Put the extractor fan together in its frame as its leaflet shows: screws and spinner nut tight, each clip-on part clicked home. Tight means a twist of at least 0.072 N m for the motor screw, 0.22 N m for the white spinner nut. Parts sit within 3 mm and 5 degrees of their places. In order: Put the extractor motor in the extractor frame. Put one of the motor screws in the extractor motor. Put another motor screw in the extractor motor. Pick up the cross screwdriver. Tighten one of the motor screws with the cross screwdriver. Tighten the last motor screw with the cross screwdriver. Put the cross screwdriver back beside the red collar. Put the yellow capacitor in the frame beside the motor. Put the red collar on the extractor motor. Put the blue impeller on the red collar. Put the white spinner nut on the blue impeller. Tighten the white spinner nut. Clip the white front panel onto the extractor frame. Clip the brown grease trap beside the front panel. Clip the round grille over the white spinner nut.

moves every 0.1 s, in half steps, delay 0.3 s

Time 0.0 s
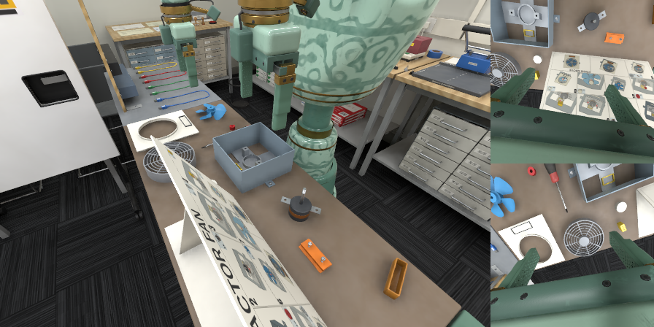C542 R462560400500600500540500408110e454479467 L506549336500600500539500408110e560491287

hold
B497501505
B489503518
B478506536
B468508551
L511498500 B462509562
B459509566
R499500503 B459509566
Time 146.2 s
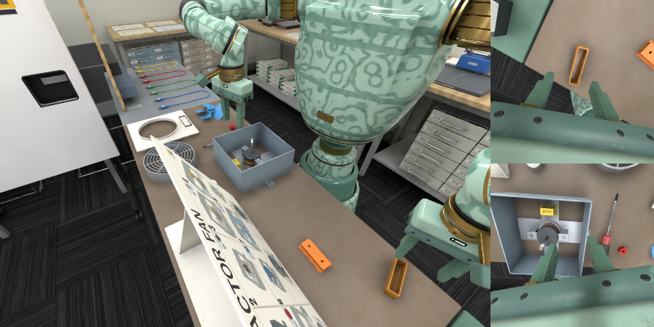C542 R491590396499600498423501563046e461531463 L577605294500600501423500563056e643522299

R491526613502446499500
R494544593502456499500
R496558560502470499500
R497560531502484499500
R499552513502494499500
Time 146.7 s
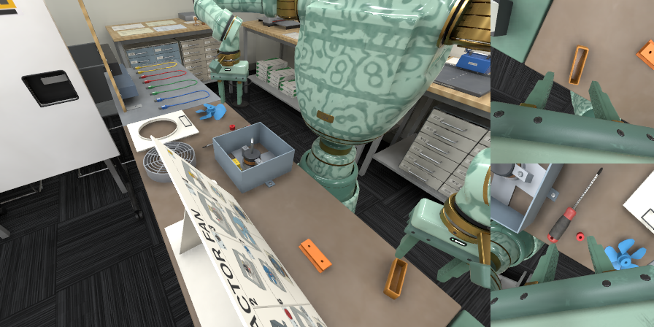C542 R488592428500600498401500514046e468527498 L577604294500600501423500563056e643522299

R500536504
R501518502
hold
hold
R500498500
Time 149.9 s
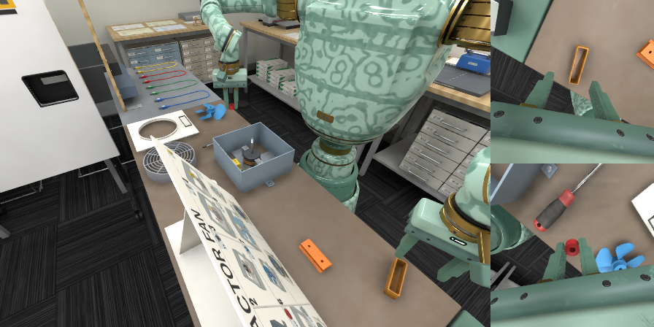C542 R488598433500600499400500500021e471529503 L577604294500600501423500563056e643522299

R543496377
R543498382
R540500389
R533506405
R527512427
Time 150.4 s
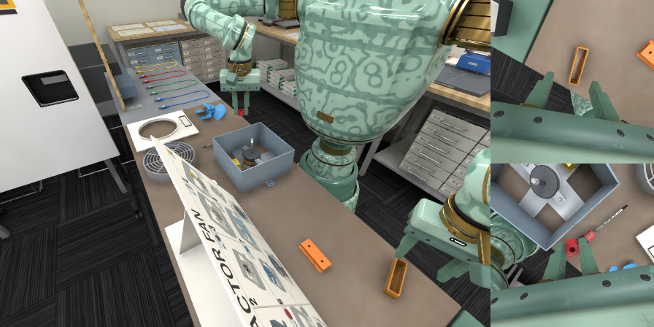C542 R498591404501600501400501500021e461529470 L577605294500600501423500563056e643522299

R517518452
R510520470
hold
R501504497
R501500502
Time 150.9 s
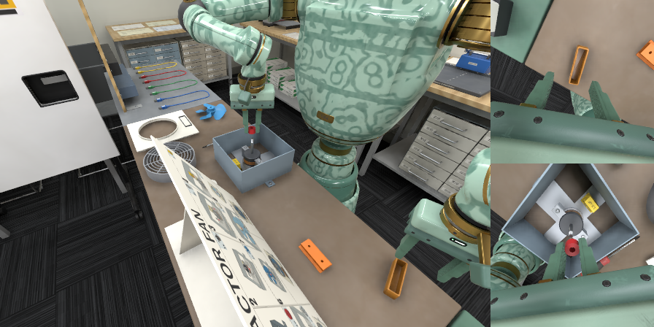C542 R505594385501600500400501500021e463532445 L577605294500600501423500563056e643522299

hold
hold
R500504500
R500510500
R501512502
R501512502
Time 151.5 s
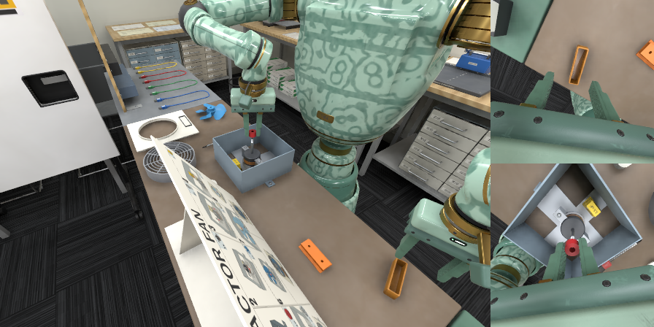C542 R505595383501600500400501500021e464533443 L577605294500600501423500563056e643522299

R501510502
R500510500
R501512502
R501512502
R501510502
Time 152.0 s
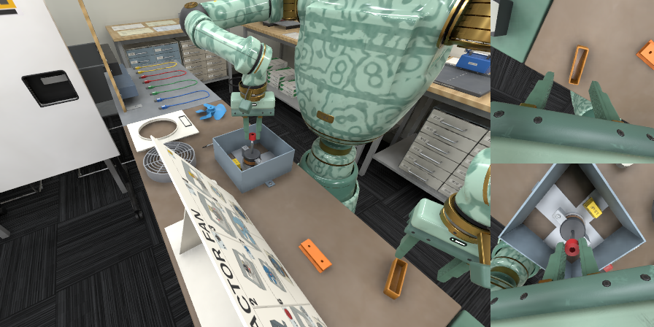C542 R505598383501600499400501500021e464535443 L577604294500600501423500563056e643522299

R501506502
hold
hold
R501520502
R499540503
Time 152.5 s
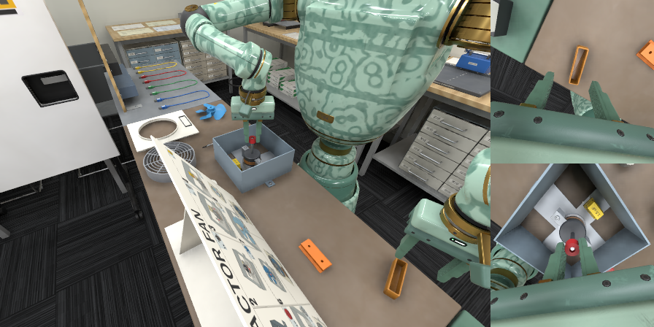C542 R505601383501600499400501500021e464536444 L577605294500600501423500563056e643522299

R499546503
R501540502
R501532502
R501522502
R501512502
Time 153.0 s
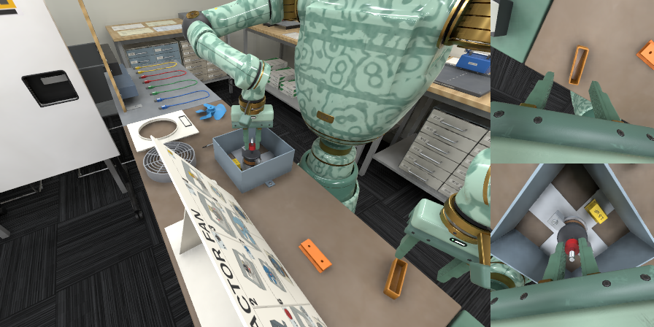C542 R505608383501600499400501500021e465540444 L577605294500600501423500563056e643522299

hold
hold
hold
R500500500
hold
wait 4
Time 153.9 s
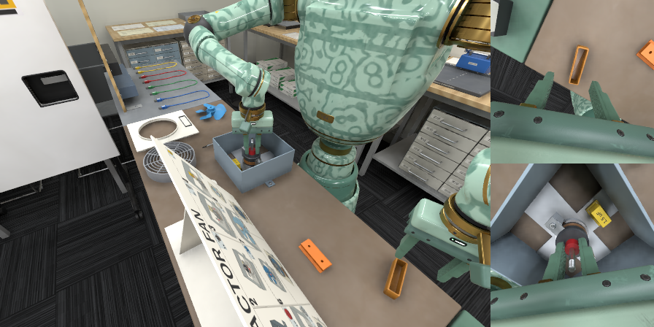C542 R505612383501600500400501500021e465543443 L577604294500600501423500563056e643522299

hold
hold
R500500500500500500531
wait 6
R501498502
R501494502
R501474502
